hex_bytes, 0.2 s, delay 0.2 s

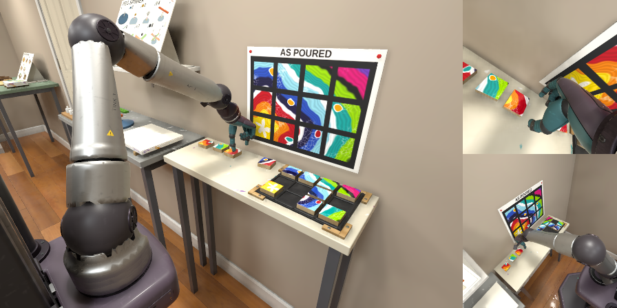R 25 384 843, 0 100 0, 68 0 73, 37, tips 15 11 124, 15 82 126, 7 43 74, -10 40 66, -21 39 59. Base. Camera 437, -1 45 89, 100 2 0

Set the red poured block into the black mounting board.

8528078328008008009DA800800800800800800800800800800800800800800800800800800
